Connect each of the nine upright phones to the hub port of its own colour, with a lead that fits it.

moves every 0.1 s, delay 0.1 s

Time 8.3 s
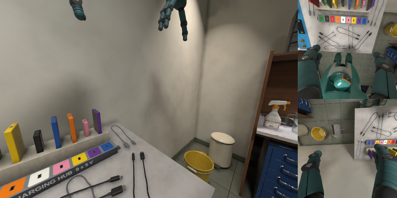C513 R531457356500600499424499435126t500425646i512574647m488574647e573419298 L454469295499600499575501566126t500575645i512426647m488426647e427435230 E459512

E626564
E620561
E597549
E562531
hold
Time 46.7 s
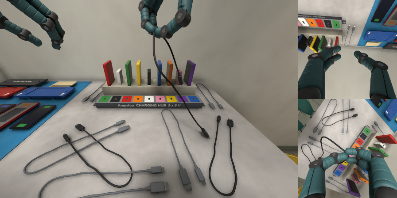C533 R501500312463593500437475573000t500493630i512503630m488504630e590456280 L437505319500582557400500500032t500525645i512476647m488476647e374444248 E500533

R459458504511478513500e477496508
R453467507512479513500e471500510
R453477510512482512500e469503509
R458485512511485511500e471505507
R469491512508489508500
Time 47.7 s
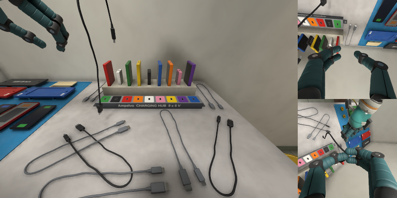C533 R470473321436577500425438523000t500493630i512503630m488504630e568454286 L441507318499580560400500498032t500525645i512476647m488476647e376445251 E500533

R500482509 L548525494516494502500
R500482509500500501500 L550526493517494501500
R500483509 L550525492516494501500e563538550
R500484508 L546523493515494501500e565537540
R500487505 L535517494512496501500e552530525
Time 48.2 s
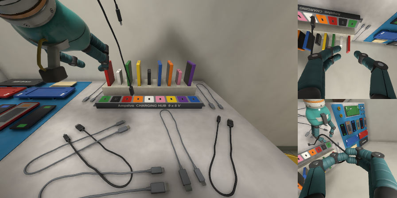C533 R470463325436576500426437523000t500493630i512503630m488504630e563448285 L465519315489561579401499487032t500525645i512476647m488476647e400462277 E500533

R500491503 L523511496508497500500e535520513
L511506498
R500499501 L503503499501500500500
R500500501
L500500500
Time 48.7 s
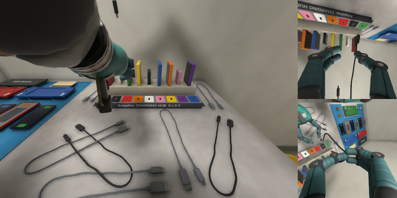C533 R470459327436577500425437523000t500493630i512503630m488504630e561446285 L476524313485550585402500483032t500525645i512476647m488476647e416471284 E500533

hold
hold
hold
hold
hold
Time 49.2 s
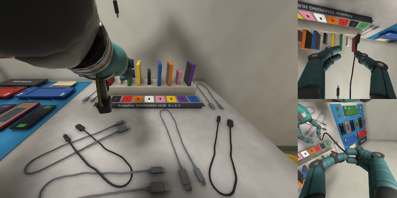C533 R470459327436576500426437523000t500493630i512503630m488504630e561446285 L476524313485550585401500483032t500525645i512476647m488476647e416471284 E500533

hold
hold
hold
hold
hold
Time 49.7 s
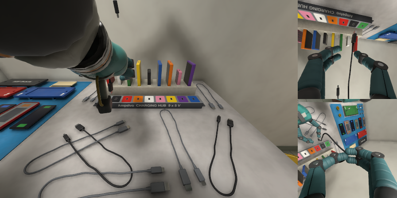C533 R470459327436576500426437523000t500493630i512503630m488504630e561446285 L476524313485550585401500483032t500525645i512476647m488476647e416471284 E500533

hold
hold
hold
hold
hold
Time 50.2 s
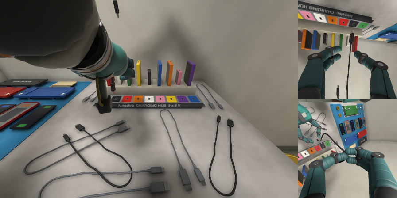C533 R470459327436576500426437523000t500493630i512503630m488504630e561446285 L476524313485550585401500483032t500525645i512476647m488476647e416471284 E500533

hold
hold
hold
hold
hold
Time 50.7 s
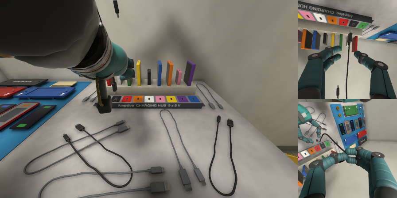C533 R470459327436576500426437523000t500493630i512503630m488504630e561446285 L476524313485550585401500483032t500525645i512476647m488476647e416471284 E500533

hold
hold
hold
hold
hold
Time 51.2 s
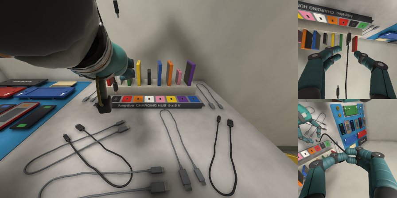C533 R470459327436576500426437523000t500493630i512503630m488504630e561446285 L476524313485550585401500483032t500525645i512476647m488476647e416471284 E500533

hold
hold
L498503498500503501500
L496508496499506501500
L494514497499511502500
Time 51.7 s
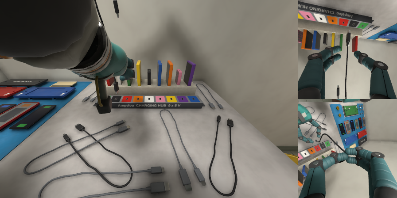C533 R470459327436576500426437523000t500493630i512503630m488504630e561446285 L475524313487550586401500485032t500525645i512476647m488476647e415471284 E500533

L494517501499516502500
L496517508499518502500
L498514513500517503500
L499510514500513502500
L500505511500509501500
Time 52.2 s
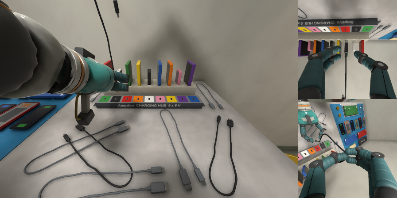C533 R470459327436576500426437523000t500493630i512503630m488504630e561446285 L474532315507551586401496511032t500525645i512476647m488476647e404469279 E500533

L501502506
hold
hold
L500500500
hold
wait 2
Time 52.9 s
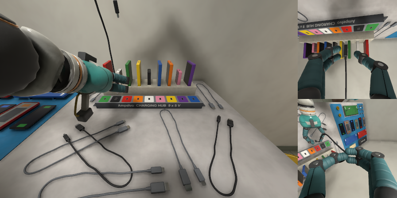C533 R470459327436576500426437523000t500493630i512503630m488504630e561446285 L474533318514551585402495519032t500525645i512476647m488476647e401468277 E500533

L502501501502501499500
L504502501504502498500
L503502500503502498500
hold
L500499500
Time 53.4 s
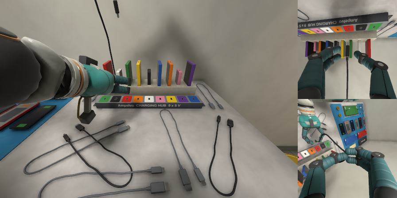C533 R470459327436576500426437523000t500493630i512503630m488504630e561446285 L475534318517547586402497521032t500525645i512476647m488476647e401470277 E500533

hold
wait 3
L501500500t500496501i500506500m500506500
hold
L501500500t500496500i500506499m500506499
Lt500494500i500506500m500506500
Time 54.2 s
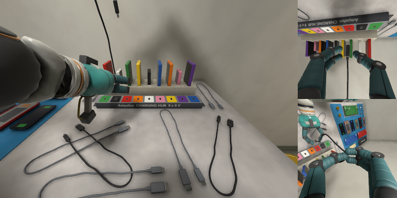C533 R470459327436576500426437523000t500493630i512503630m488504630e561446285 L476534318517547586402497521024t500522646i512481647m488481647e401470277 E500533

Lt500494500i500506500m500505500
Lt500495500i500505500m500505500
Lt500494500i500506500m500506500
Lt500494500i500506500m500505500
Lt500495500i500506500m500505500
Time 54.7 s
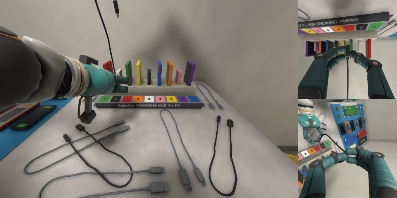C533 R470459327436576500426437523000t500493630i512503630m488504630e561446285 L476534318517547586402497521008t500514646i512489647m488489647e401470277 E500533

Lt500499500i500503500m500506500
Lt500486493i500511495m500511495
Lt500473484i500521489m500520489
Lt500464474i500528482m500527482
Lt500466476i500527483
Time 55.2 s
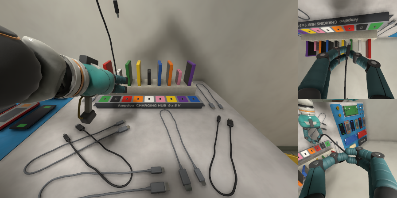C533 R470459327436576500426437523000t500493630i512503630m488504630e561446285 L476534318517547586402497521000t500508644i512492647m488495645e401470277 E500533

Lt500470479i500529483m500522487
hold
Lt500473482i500528484m500519489
Lt500478487i500524487m500515492
Lt500480489i500522489m500513493
hold
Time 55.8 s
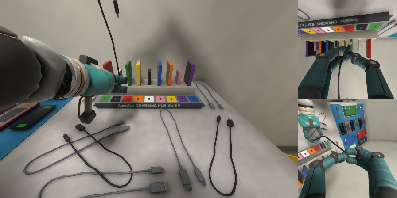C533 R470459327436576500426437523000t500493630i512503630m488504630e561446285 L476534318517547586402497521000t500506642i512491647m488498644e401470277 E500533

Lt500480489
Lt500487493i500515492m500507496
Lt500503500i500501498m500493501
Lt500513503i500491500m500484503
Lt500515503i500490500m500483503
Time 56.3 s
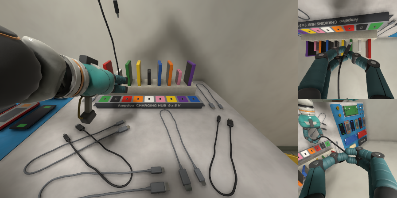C533 R470459327436576500426437523000t500493630i512503630m488504630e561446285 L476534318517547586402497521000t500508643i512489647m488494644e401470277 E500533

Lt500514502i500490500m500487502
Lt500506501i500496500m500495501
Lt500501500m500499500
hold
hold
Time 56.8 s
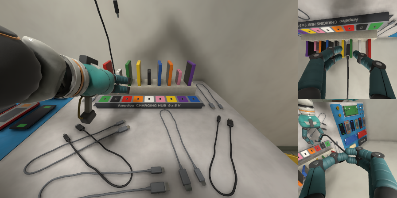C533 R470459327436576500426437523000t500493630i512503630m488504630e561446285 L476534318517547586402497521025t500522646i512480647m488480647e401470277 E500533

Lt500499500
hold
hold
hold
hold
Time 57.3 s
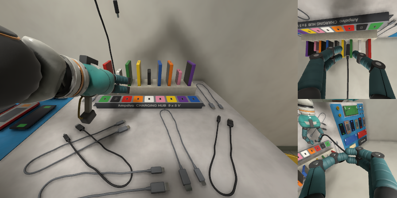C533 R470459327436576500426437523000t500493630i512503630m488504630e561446285 L476534318517547586402497521024t500521645i512480647m488480647e401470277 E500533

hold
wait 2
L500501500t500495500i500505500m500505500e502497501
L500502500
Lt500495500i500505500m500505500
Lt500495500i500505500m500506500
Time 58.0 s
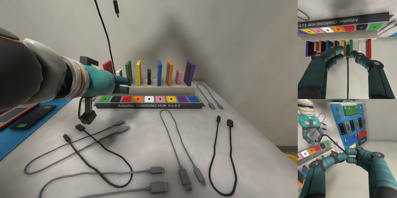C533 R470459327436576500426437523000t500493630i512503630m488504630e561446285 L476534318517547586402497521016t500517646i512484647m488484647e401470278 E500533

Lt500495500i500505500m500506500
Lt500495500i500505500m500506500
Lt500495500i500505500m500506500
Lt500500499i500503500m500501500
Lt500486493i500510495m500511494
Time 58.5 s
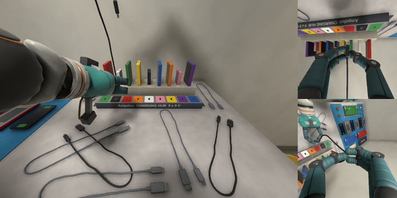C533 R470459327436576500426437523000t500493630i512503630m488504630e561446285 L476534318517547586402497521006t500512646i512489647m488490648e401470278 E500533

Lt500473484i500520489m500522488
Lt500465476i500527484m500528483
hold
Lt500471480i500529483m500521488
Lt500473481m500519489
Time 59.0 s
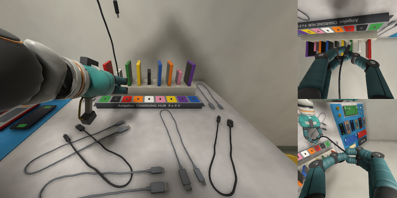C533 R470459327436576500426437523000t500493630i512503630m488504630e561446285 L476534318517547586402497521000t500505642i512490646m488497644e401470278 E500533

Li500530482
hold
hold
Lt500485492i500516492m500510495
Lt500499500i500501500m500501500
Lt500501500i500499500m500499500
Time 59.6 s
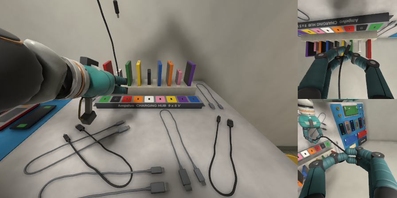C533 R470459327436576500426437523000t500493630i512503630m488504630e561446285 L476534318517547586402497521000t500506642i512489646m488497644e401470278 E500533

Lt500502500i500498500m500498500
Lt500504500i500498500m500496500
Lt500510501i500493500m500488501
Lt500512502i500492500m500486502
Lt500509502i500495500
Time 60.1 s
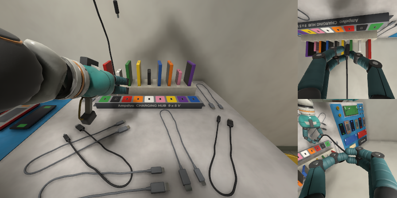C533 R470459327436576500426437523000t500493630i512503630m488504630e561446285 L476534318517547586402497521010t500513644i512483647m488489645e401470278 E500533

hold
hold
hold
hold
hold
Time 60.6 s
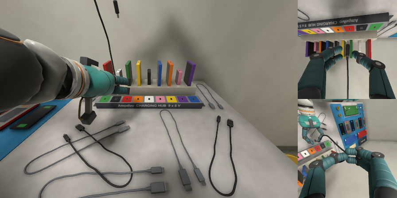C533 R470459327436576500426437523000t500493630i512503630m488504630e561446285 L476534318517547586402497521022t500520645i512480647m488481646e401470278 E500533

Lt500501501
hold
Lt500501500
hold
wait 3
L500501499t500495500i500506500m500504501
